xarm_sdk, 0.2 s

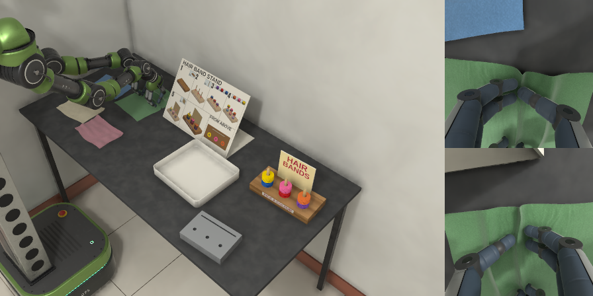R 711 -63 797, -4 0 -100, -100 6 4, 13, tips 0 -14 144, 12 16 147, -12 16 147. L 719 56 794, -4 0 -100, 100 -6 -4, 0, tips 0 7 141, 12 -10 143, -12 -10 144. Base. Camera -388 -1565 2214, 52 50 -69, 69 -73 0
right.set_servo_cartesian([711.0, -63.0, 796.8, 177.8, 0.0, -93.5])
right.set_gripper_position(87)
right.move_thumb(0.0, -13.8, 144.3)
right.move_index(11.5, 16.4, 146.7)
right.move_middle(-11.5, 16.1, 146.7)
left.set_servo_cartesian([718.8, 56.0, 793.8, -177.6, 0.3, 86.3])
left.set_gripper_position(0)
left.move_thumb(0.0, 7.0, 141.0)
left.move_index(11.5, -10.2, 143.5)
left.move_middle(-11.5, -9.8, 143.6)
base.move(0.0, 0.0, 0.0)

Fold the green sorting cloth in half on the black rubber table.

right.set_servo_cartesian([710.7, -63.0, 792.6, 177.7, 0.0, -93.5])
right.set_gripper_position(90)
right.move_thumb(0.0, -12.8, 144.3)
right.move_index(11.5, 13.4, 145.7)
right.move_middle(-11.5, 12.1, 145.7)
left.set_servo_cartesian([718.4, 56.0, 792.5, -177.6, 0.3, 86.3])
left.set_gripper_position(82)
left.move_thumb(0.0, 16.0, 145.0)
left.move_index(11.5, -15.3, 146.5)
left.move_middle(-11.5, -15.8, 146.6)
base.move(-0.1, 0.1, 0.0)
